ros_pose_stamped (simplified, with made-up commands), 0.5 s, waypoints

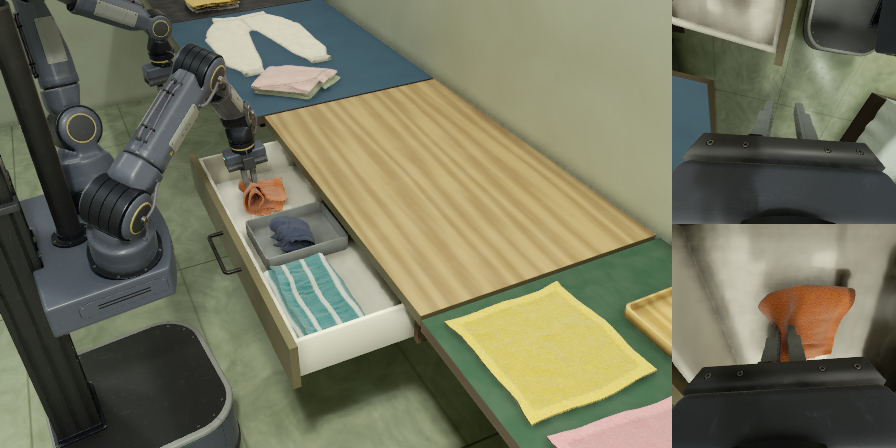R 462 113 51, 7 -1 -100, 99 -13 7, 10. L 339 325 248, 0 0 -100, -100 -6 0, 28. Base. Camera -71 -1370 1032, 38 71 -59, 87 -50 -4
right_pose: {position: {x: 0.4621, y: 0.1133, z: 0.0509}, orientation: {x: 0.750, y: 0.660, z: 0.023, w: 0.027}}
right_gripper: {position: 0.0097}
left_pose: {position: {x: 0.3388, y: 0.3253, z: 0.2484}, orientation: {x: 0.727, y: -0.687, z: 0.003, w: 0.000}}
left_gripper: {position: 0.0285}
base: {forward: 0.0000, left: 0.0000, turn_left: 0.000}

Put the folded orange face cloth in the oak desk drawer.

right_pose: {position: {x: 0.4413, y: 0.1158, z: 0.0338}, orientation: {x: 0.747, y: 0.663, z: 0.023, w: 0.026}}
right_gripper: {position: 0.0397}
left_pose: {position: {x: 0.3389, y: 0.3253, z: 0.2484}, orientation: {x: 0.727, y: -0.687, z: 0.002, w: 0.000}}
